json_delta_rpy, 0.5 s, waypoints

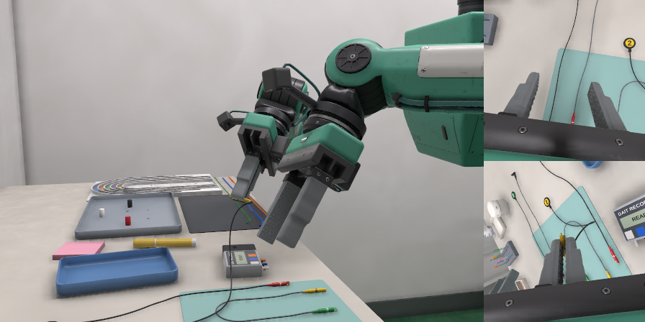R 581 316 141, 39 56 -73, -23 -71 -67, 5. L 550 550 149, 50 32 -81, 21 -95 -25, 59. Camera 616 1059 306, -5 -99 -15, -100 5 -1

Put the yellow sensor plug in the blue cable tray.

{"right": {"position": {"x": 126.6, "y": -49.5, "z": -32.7}, "rotation": {"roll": -4.7, "pitch": 9.0, "yaw": -11.3}, "grip": 0.00}, "left": {"position": {"x": -0.2, "y": -0.8, "z": -0.5}}}
